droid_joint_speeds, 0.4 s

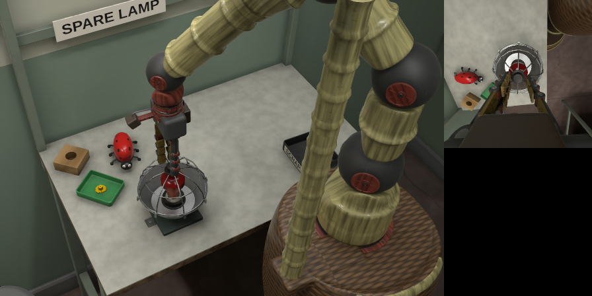R joints -44 -2 35 109 -1 38 135, 347 306 205, 0 -1 -100, -100 0 0, 36. Torso joints 265. Camera -504 625 1241, 60 -32 -74, -43 -90 4

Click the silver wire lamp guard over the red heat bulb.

[0.00, -0.09, -0.09, 0.01, 0.00, 0.18, 0.00, 0.35, 0.000]
